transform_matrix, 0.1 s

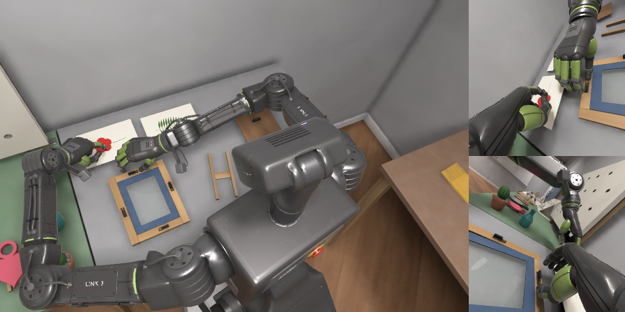R 463 161 840, 16 34 -93, 39 84 38, 39, tips 14 21 124, 21 75 126, 4 75 125, -12 76 121, -27 78 109. L 535 259 862, 3 -5 -100, -56 83 -6, 0, tips 33 -78 95, 29 -109 122, 5 -40 64, -10 -38 58, -22 -37 55. Base. Camera -121 298 1908, 36 -34 -87, -58 -81 8
right matrix: -0.904 0.395 0.162 0.463 0.427 0.838 0.339 0.161 -0.002 0.376 -0.927 0.840; gripper: 0.039; thumb: 0.014 0.021 0.124; index: 0.021 0.075 0.126; middle: 0.004 0.075 0.125; ring: -0.012 0.076 0.121; little: -0.027 0.078 0.109
left matrix: -0.831 -0.556 0.033 0.535 -0.557 0.829 -0.055 0.259 0.003 -0.064 -0.998 0.862; gripper: 0.000; thumb: 0.033 -0.078 0.095; index: 0.029 -0.109 0.122; middle: 0.005 -0.040 0.064; ring: -0.010 -0.038 0.058; little: -0.022 -0.037 0.055
base: 0.000 0.000 0.000

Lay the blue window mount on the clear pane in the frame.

right matrix: -0.904 0.396 0.161 0.460 0.428 0.838 0.339 0.161 0.000 0.376 -0.927 0.840; gripper: 0.043; thumb: 0.016 0.017 0.125; ring: -0.013 0.075 0.121
left matrix: -0.831 -0.556 0.033 0.535 -0.557 0.829 -0.054 0.259 0.003 -0.063 -0.998 0.862; thumb: 0.032 -0.078 0.095; little: -0.022 -0.038 0.055
